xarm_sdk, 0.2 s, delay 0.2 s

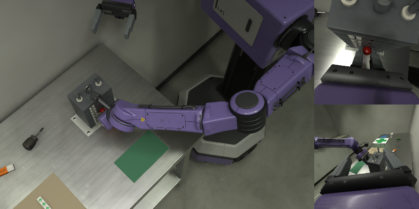R 488 -173 292, 75 66 -7, 66 -75 -3, 94. L 626 -43 90, 10 -58 -81, -99 -16 0, 23. Camera 769 466 1188, -25 -35 -90, -81 59 -1
right.set_servo_cartesian([488.2, -173.4, 292.0, -153.6, -85.5, 14.7])
right.set_gripper_position(850)
left.set_servo_cartesian([625.9, -42.6, 90.1, -180.0, -36.0, -80.6])
left.set_gripper_position(211)

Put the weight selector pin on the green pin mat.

right.set_servo_cartesian([488.2, -174.1, 291.9, -153.5, -85.5, 14.6])
left.set_servo_cartesian([618.7, 4.4, 89.8, -180.0, -36.1, -80.6])
left.set_gripper_position(3)
